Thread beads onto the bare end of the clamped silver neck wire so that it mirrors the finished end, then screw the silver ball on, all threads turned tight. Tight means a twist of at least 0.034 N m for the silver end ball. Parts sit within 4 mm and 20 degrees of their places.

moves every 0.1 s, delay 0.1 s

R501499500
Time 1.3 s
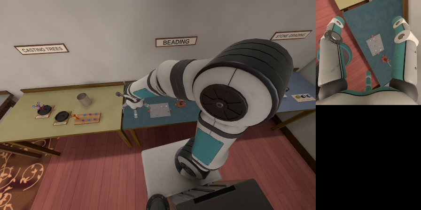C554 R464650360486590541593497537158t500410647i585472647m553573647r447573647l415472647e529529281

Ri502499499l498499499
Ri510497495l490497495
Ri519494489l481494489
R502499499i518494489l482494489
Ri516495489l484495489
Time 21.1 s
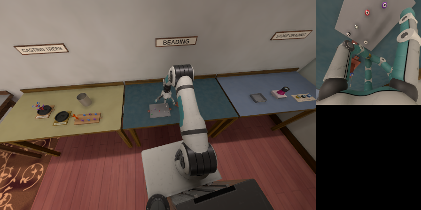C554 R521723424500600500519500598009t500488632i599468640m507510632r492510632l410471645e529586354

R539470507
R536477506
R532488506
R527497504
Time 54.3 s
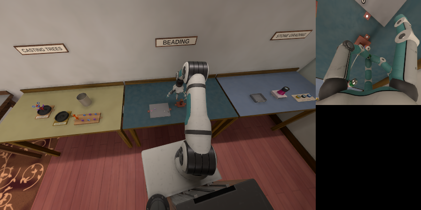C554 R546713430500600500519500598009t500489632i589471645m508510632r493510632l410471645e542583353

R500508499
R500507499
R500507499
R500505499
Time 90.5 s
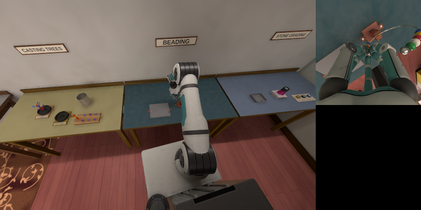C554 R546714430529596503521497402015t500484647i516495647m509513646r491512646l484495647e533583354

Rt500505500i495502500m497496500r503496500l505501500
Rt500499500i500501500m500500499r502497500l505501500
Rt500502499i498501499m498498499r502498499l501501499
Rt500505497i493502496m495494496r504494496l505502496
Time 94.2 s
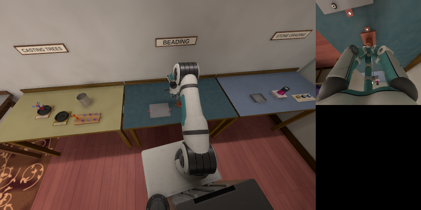C554 R546714430529596503585473546009t500489646i512497646m508511648r492510648l488496646e533584353

R501498499515550501500
R500498499515550501500
R500499499515550502500
R501499499515548502500
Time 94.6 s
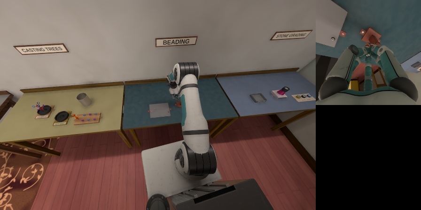C554 R546714430529596504591473469009t500488646i512496647m507511647r492510647l488496646e533584353

R501498499513541501500i490502495r508488492l509503495
R500498499510532501500
R500499499505518501500
hold
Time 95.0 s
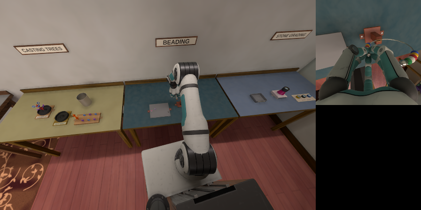C554 R546714430529596504556486419009t500488646i512496647m508511647r492510647l488497646e533583353

hold
R500498499500500500500t500505498i492502496m493493495r506492494l507502497
R500499499t500502499i497501498m498498498r502497498l502501499
Rt500500499i501500500m500501500r499500500l499500500
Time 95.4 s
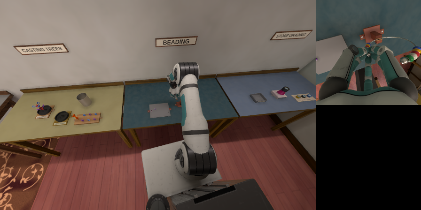C554 R546714430529596503552487416009t500488646i512496647m508510647r493510647l488497646e533584354

Rt500499500
Rm500500499r499500500
Rt500499500i501499500m500500499r500501500l499500500
Rt500497499i503499499m502502499r498502499l497499499
Rt500496499i504498499m503504499r498503499l495498499
Rt500497500m502503500l496499500
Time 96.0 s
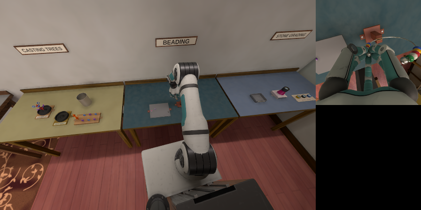C554 R546714430529596503552487416015t500485646i515496647m510513647r491512647l486496645e533584354

Rr498503500l498499501
hold
Rt500499500r500501500l500499501
R501499499500498500500
R501499499497488499500
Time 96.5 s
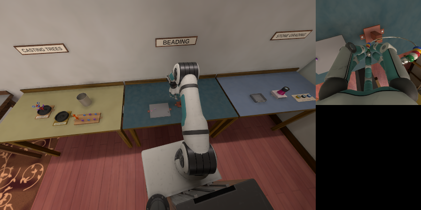C554 R546714430529596503552487416021t500482646i518494647m511515647r489515647l483495646e533584354

R501499499493476499500i499500500
R500499499489464499500t500500501
R501499499486455498500
R501499499486451498500
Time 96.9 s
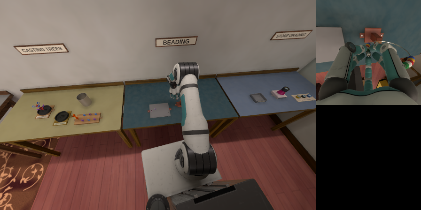C554 R546714430529596504576479439021t500482646i518494647m511515647r489515647l482494646e533584354

R500499499485451499500
R500499499485451498500
R501499499486451498500
R501499499485451498500
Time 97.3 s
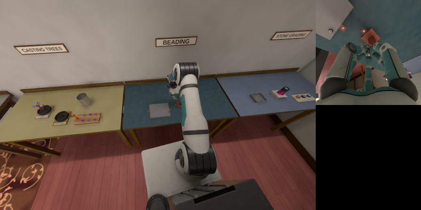C554 R546714430529596504595471511021t500482647i517494647m511515647r489515647l482494646e533584354

R501499499485451498500
R500499499485451499500
R500499499485452499500
R501499499486452498500
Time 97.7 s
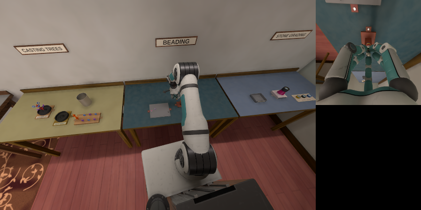C554 R546714430529596504560479577021t500482647i517494647m511515647r489515647l482494646e533584354

R501499499486451498500
R500499499485451498500
R500499499485451498500
R500499499485451498500
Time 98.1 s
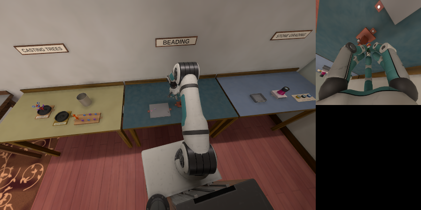C554 R546714430529596504492499600021t500482647i517494647m511515647r489515647l482494646e533584354

R501499499486452498500
R501499499488459499500
R501499499491469499500
R500499500495482499500
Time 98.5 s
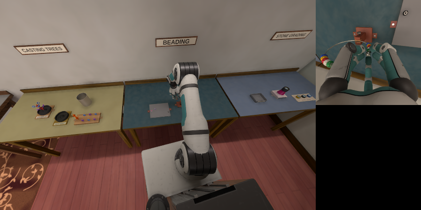C554 R546714430529596504431518570021t500482647i517494647m511515647r489515647l482494646e533583354

hold
hold
hold
Rt500504500i497501500m497496500r502497500l503501500
Rt500506500i495502500m496495500r503496500l504501500
